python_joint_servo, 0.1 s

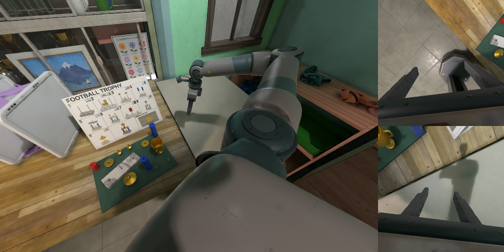R joints 86 93 -99 115 -95 70 -3, 433 -554 174, 13 6 -99, 43 -90 0, 69. L joints 108 72 -83 130 -70 104 -96, 410 365 396, 0 0 -100, 37 -93 0, 128. Torso joints 851. Base. Head -55 50. Camera 98 -64 713, 37 -53 -76, -82 -57 0
right.servo_j([1.499, 1.617, -1.720, 2.012, -1.657, 1.227, -0.047])
right.gripper.move(0.069)
left.servo_j([1.884, 1.250, -1.452, 2.275, -1.219, 1.817, -1.684])
left.gripper.move(0.128)
torso.move(0.851)
base.move(0.000, 0.000, 0.000)
head.move(-0.962, 0.867)

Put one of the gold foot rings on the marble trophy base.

right.servo_j([1.484, 1.462, -1.697, 2.038, -1.669, 1.209, -0.021])
left.servo_j([1.884, 1.250, -1.452, 2.276, -1.218, 1.817, -1.684])
